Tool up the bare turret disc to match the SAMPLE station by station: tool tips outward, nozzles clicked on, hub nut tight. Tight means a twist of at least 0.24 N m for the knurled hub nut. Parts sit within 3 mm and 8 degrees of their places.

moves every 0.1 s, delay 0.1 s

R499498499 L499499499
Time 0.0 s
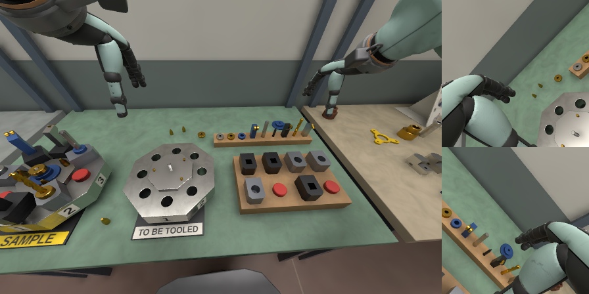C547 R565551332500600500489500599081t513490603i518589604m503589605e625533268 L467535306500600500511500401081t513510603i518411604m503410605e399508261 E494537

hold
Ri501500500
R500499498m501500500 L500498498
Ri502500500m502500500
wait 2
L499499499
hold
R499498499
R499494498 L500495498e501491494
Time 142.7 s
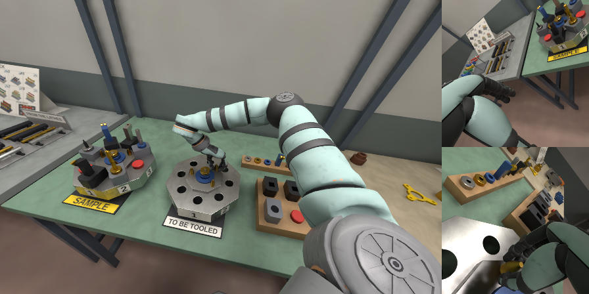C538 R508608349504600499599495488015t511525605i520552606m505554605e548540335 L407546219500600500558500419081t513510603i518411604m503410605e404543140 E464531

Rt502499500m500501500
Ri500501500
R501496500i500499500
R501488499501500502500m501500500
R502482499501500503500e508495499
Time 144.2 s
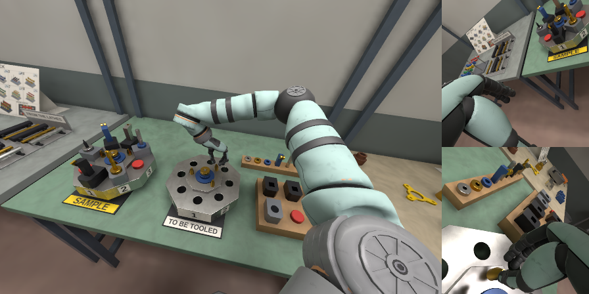C538 R508601349500600500599500488009t513529605i520551605m506550605e552536334 L407546219500600500558500419081t513510603i518411604m503410605e404543140 E464531

Rt500506500i500495500m500495500
Rt500505500i500495500m500494500
Ri500495500
Rt500505498i500498499m499498499
Rt501509497i499496499m499496498
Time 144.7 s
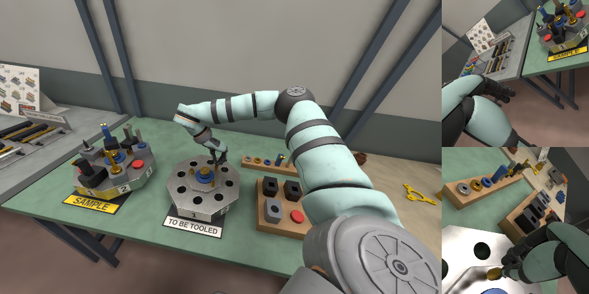C538 R508601349500600500599500488000t513535605i520544606m506543606e552536334 L407546219500600500558500419081t513510603i518411604m503410605e404543140 E464531

Rt501512495i499495498m499494497
Rt502517493i498492497m499491496
hold
R501499499t501513495i498494497m500494497
R500499498t501510496i499495498m500496498
R500500498t501508497i499496498m500497498
R500501499t500507497
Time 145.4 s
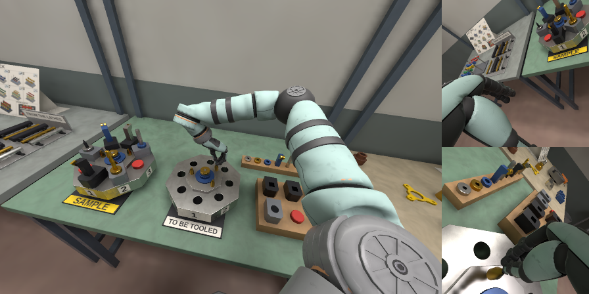C538 R508601349500600500599500488000t513539604i520544605m505541605e552536334 L407546219500600500558500419081t513510603i518411604m503410605e404543140 E464531

R501503500m500497498
R502503500m500496498
R502503500t501508497
R503504500m500496498
R503505500t500508498
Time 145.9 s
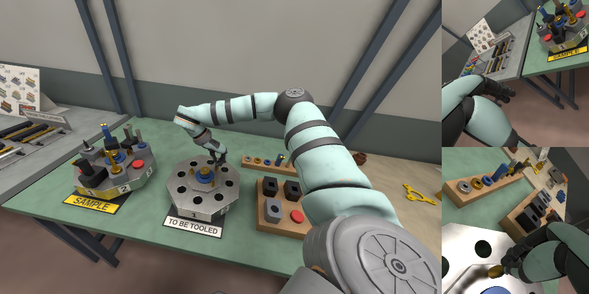C538 R508602349500600500599500488000t513539604i520544605m505542605e552537334 L407547219500600500558500419081t513510603i518411604m503410605e404543140 E464531

R503506501
R502507501t500507498
R502507501t500505498i499496498m499497498
R502506501
R503507500
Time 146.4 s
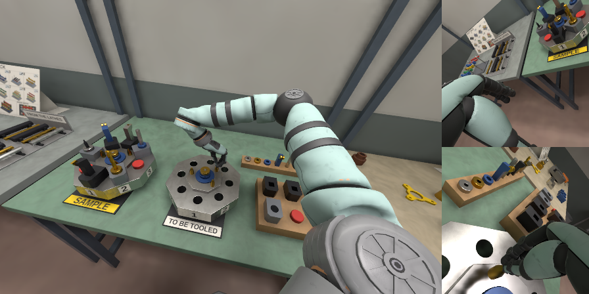C538 R508603350500600500599500488000t513540604i521545605m505543605e552538335 L407547219500600500558500419081t513510603i518411604m503410605e404543140 E464531

R503507500t500506498i498495499m500496498
hold
hold
hold
R503502500
R503498500t500505498
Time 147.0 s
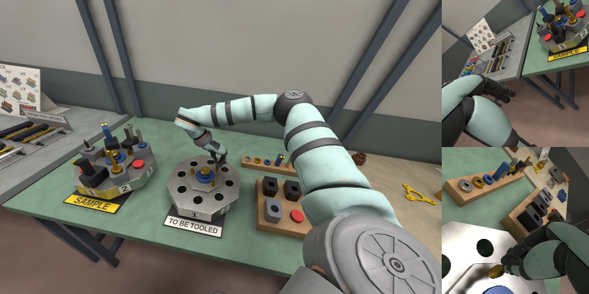C538 R508603350500600500599500488000t514540604i520545606m505542605e552538335 L407547219500600500558500419081t513510603i518411604m503410605e404543141 E464531

R503497500t500501499i499498498m500500499
Rt499491500i501507500m500508500
Rt499485500i501510500m500512500
Ri500509500m500511501
hold
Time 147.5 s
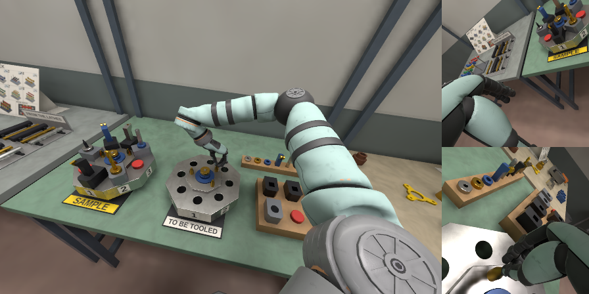C538 R509603349500600500599500488008t513530604i521551606m505550605e552537334 L407546219500600500558500419081t513510603i518411604m503410605e404543140 E464531

hold
hold
R501500500m500501500
R500505500
R499510500
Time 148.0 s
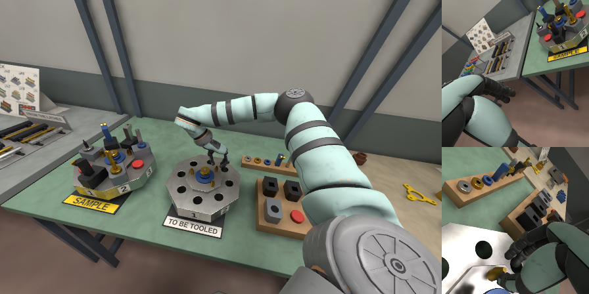C538 R509603349500600500599500488018t512524604i520555605m505555605e552538334 L407546219500600500558500419081t513510603i518411604m503410605e404543140 E464531

R499512499
R500511499t500502500i500497500m500497500
R501507499i500499500m500499500
R501503499t501506499i500497499m500497499
Rt500503500i500497500m500496500
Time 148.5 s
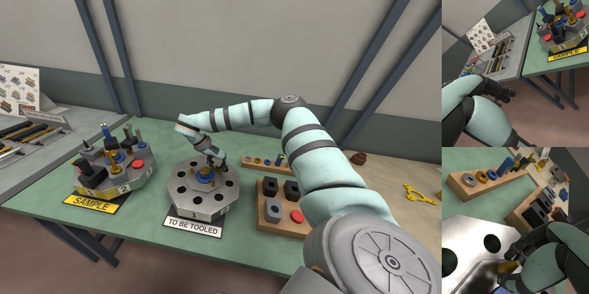C538 R508609349500600500599500488015t512526604i520553605m505554605e551542335 L407546219500600500558500419081t513510603i518411604m503410605e404543140 E464531

R501499500t500502499i500498499m500498499
Rt500504499i499497500m500497499
Rm500498499
R501497499t501505499
R501495499i500497499m500497499
R501495500t501505499
